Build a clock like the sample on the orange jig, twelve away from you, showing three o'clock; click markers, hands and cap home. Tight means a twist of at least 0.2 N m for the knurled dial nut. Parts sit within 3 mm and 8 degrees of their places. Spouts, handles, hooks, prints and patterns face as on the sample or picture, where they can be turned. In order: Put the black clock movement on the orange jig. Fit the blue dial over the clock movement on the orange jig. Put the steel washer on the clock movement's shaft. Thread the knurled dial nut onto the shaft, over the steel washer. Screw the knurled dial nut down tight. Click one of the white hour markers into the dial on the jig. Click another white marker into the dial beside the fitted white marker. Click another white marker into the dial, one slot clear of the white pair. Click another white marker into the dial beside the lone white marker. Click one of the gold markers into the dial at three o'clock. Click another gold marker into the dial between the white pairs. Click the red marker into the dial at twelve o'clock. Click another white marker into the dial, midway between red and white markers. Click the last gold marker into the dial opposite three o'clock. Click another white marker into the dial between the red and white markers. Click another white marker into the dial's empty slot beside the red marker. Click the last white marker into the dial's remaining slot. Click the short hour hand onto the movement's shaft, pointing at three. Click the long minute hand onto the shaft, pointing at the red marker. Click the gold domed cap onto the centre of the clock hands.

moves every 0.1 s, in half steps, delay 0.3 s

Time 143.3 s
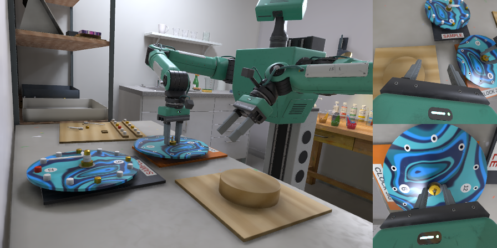C511 R489563475500600500426500433038e463484561 L526540423435575484475500597070e640490384

R502500502500384500500
R502498504500386500500
R500498504500388500500
R500498502500386500500e500500500
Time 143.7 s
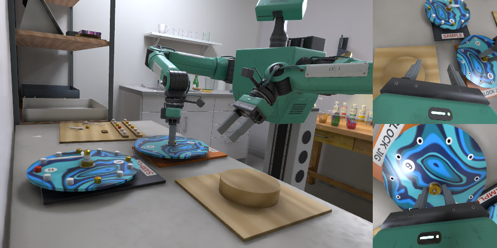C511 R489563475500600500507500400038e463486562 L526540423435575484475500597070e640490384

R500498502498386500500
R502498502498386500500
R500498502500384500500
R500498502500386500500
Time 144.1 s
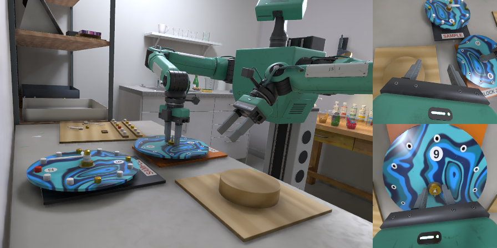C511 R489563475500600500577500437038e463486562 L526540423435575484475500597070e640490384

R500498502500386500500
R502500502500388500500e500500500
R502500502500388500500
R502498502500386500500
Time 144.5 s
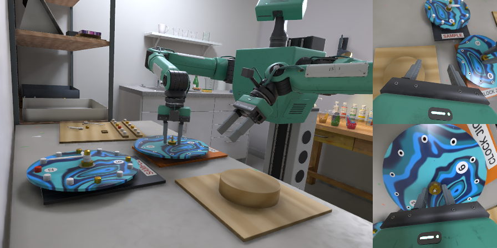C511 R489563475500600500599500515038e463487562 L526540423435575484475500597070e640490384

R500498504500386500500
R500498504500384498500
R500498502500386498500
R500498502498386500500e500500500
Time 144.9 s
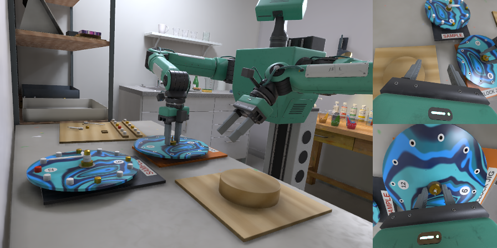C511 R489563475499600500557500582038e463488562 L526540423435575484475500597070e640490384

R500498502498388500500
R502498502500386500500
R502500502500386500500
R502498502500386500500
